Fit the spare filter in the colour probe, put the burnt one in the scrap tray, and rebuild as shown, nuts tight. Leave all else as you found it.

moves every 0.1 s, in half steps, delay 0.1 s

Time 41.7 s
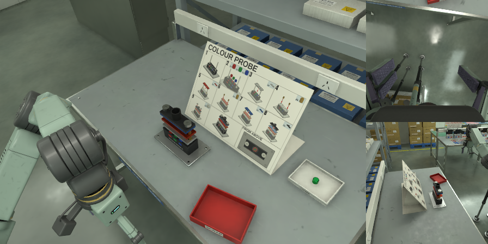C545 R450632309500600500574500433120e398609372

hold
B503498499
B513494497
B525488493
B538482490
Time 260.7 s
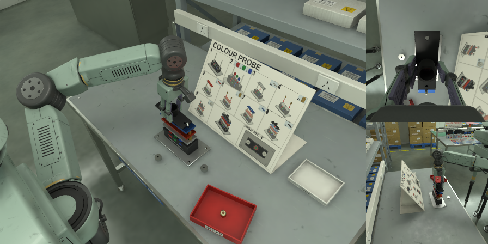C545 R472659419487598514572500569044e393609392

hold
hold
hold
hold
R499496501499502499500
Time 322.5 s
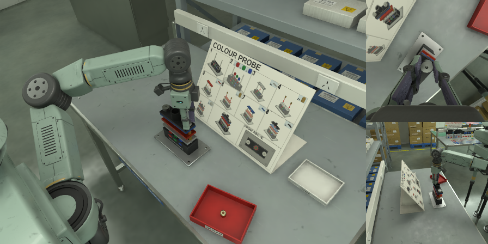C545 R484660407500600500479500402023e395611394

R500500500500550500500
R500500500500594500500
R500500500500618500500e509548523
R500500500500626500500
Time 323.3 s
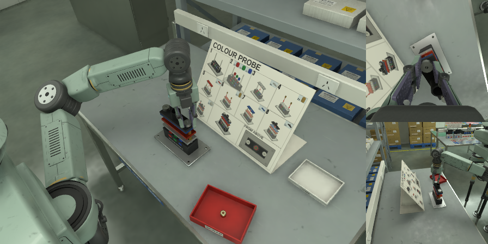C545 R483660407500600500400500499023e396621398

R500500500500624500500e500500500
R500500500500624500500e500500500
R501500499500624500500e501498499
R501500499500624500500e503498500
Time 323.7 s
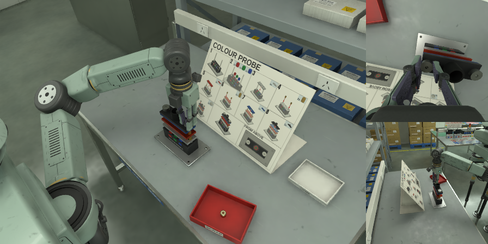C545 R484660407500600500436500577023e396621398

R501500499500624500500e503498500
R501500499500626500500e501500501
R501500499500626500500e500498500
R500500497500624500500e499498499
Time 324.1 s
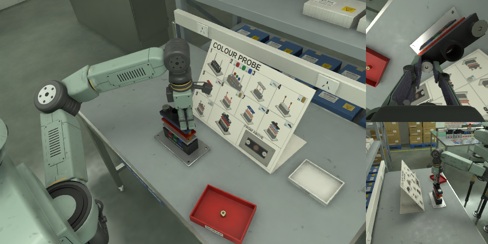C545 R484660407500600500520500598023e396621398

R500500497500624500500e503500500
R499500499500624500500e503500500
R499500499500624500500e500500500
R499500499500624500500e500500500
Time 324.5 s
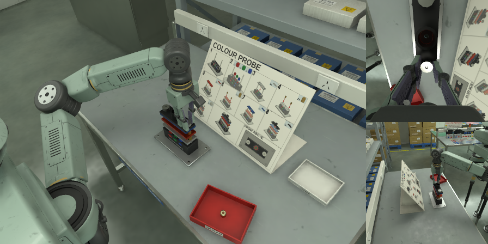C545 R484660407500600500589500546023e396621398

R499500499500624500500e500500500
R499500499500626500500e501496499
R499500499501626501500e503498500
R499500499501626501500e500500500
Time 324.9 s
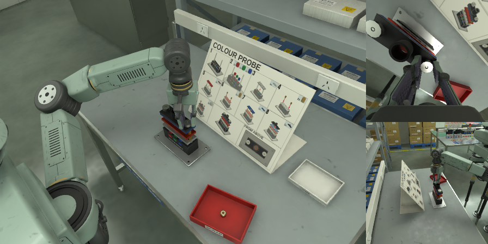C545 R484660407500600500592500461023e396621398

R499500499500626500500
R500500500499616501500
R499500501499576501500
R499500501500530500500
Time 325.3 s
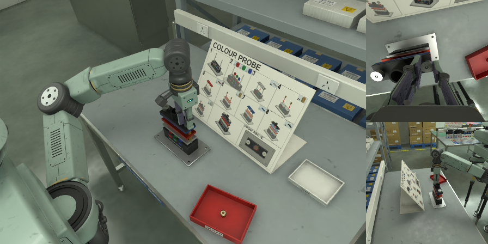C545 R484661407500600500532500405023e398625400

hold
hold
R500500500500500500510
hold
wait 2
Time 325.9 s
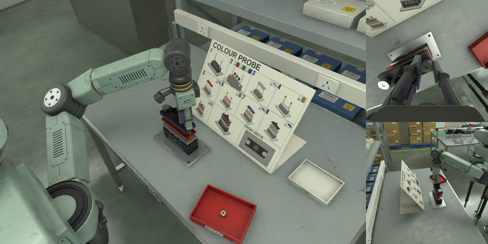C545 R484661407500600500526500403023e398626400

hold
hold
hold
hold
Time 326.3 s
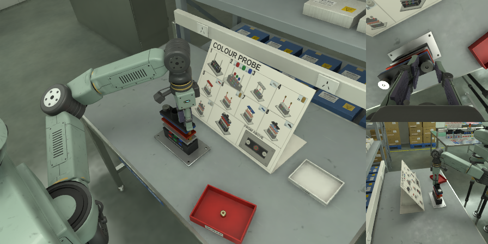C545 R484660407500600500526500403033e397626400

R500500500500490500500
R500500500500450500500e494476492
R500500500500406500500
R500498500501382501500
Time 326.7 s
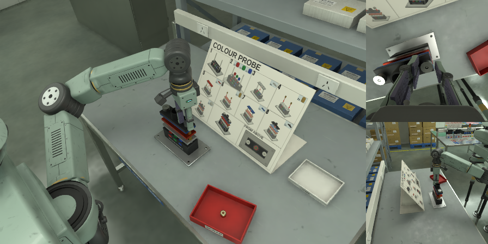C545 R484661407500600500556500417033e397622399

R500500500500376500500
R499500501501376499500
R497500500500376500500
R500498500500376500500e497478489
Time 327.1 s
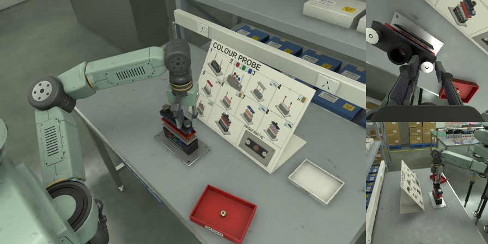C545 R483661407499600500600501492033e395613395

R500500500500376500500e499500499
R500500500501376499500e497502500
R500500500501376499500e500504503
R500498500500374500500e500494497
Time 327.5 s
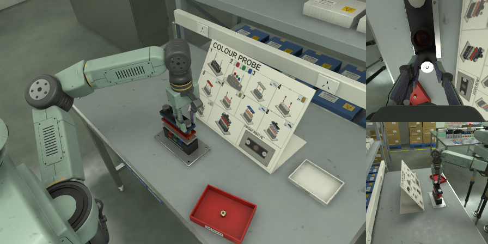C545 R484660407500600500569500573033e395613395

R500500500500376500500e500500500
R500500500500374500500e500496497
R500500500500376500500e499504501
R500500500500378500500e499504501
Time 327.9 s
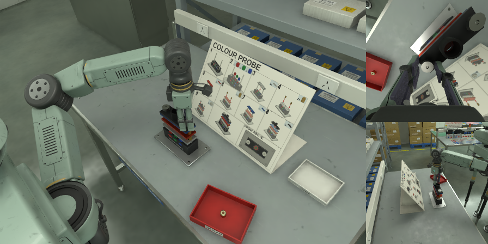C545 R484660407500600500498500600033e395612394

R500500500500376500500e499502501
R500500500500378500500e500504503
R500500500500374500500e499498499
R500500500500376500500e501504501
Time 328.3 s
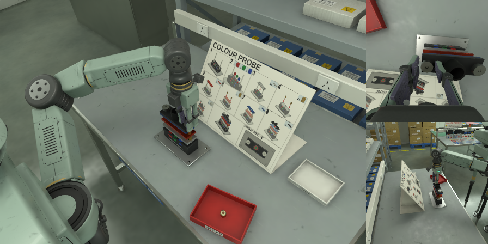C545 R484660407500600500414500552033e395613395

R500500500501378501500e500494497
R500500500500376500500e500500500
R500500500500374500500e499496499
R500500500500374500500e499502501
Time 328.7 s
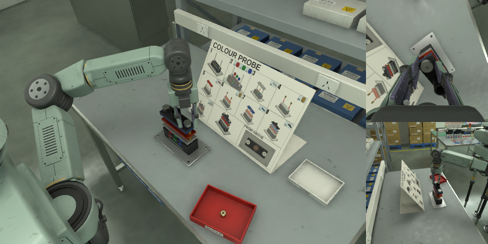C545 R484660407500600500406500467033e395612395

R500500500501376501500e500494497
R500500500500376500500e501498499
R500500500500382500487
R500500500500422500500
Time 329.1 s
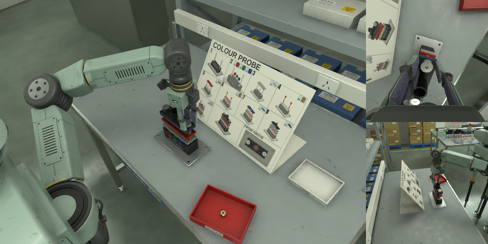C545 R484660407500600500464500407033e395611394

Re500494497
R501500499500496500500
hold
hold
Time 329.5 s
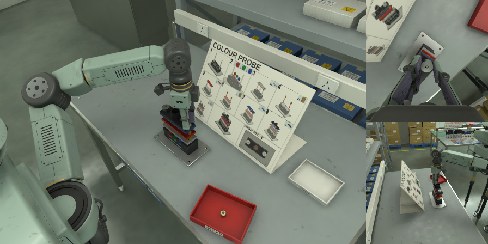C545 R483660407500600500477500403023e395610393

R500500500500508500495
R500500500500550500500
R500500500500596500500
R501500499499620499500
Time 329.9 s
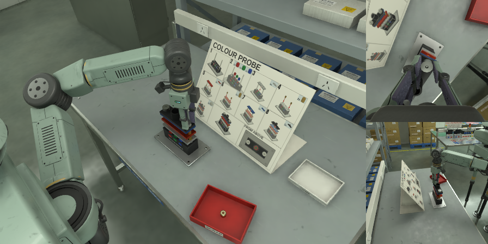C545 R483660407499600500456500410023e395611394

R501500499499624499500
R501500499499624499500
R501500499500624500500e504524510
R501500499500624500500e504516507
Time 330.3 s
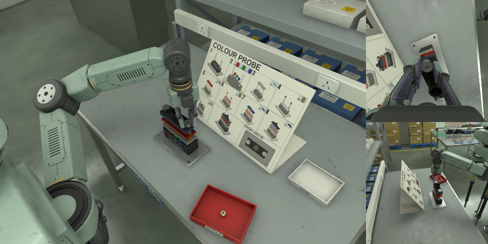C545 R484660407500600500401500488023e396621398

R501500499500624500500e500498500
R500502497499626501500e501504501
R500502497499624501500e500494497
R499500499499624501500e501504501
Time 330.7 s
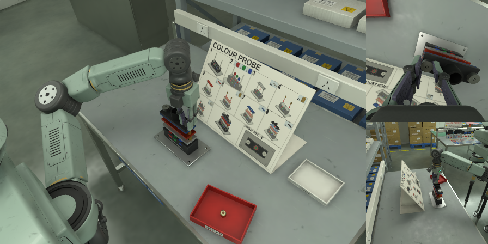C545 R484660407500600500428500569023e396621398

R499500499499626501500e499494499
R499500499499626501500e501504501
R499500499500624500500e497494497
R499500499500624500500e501504501
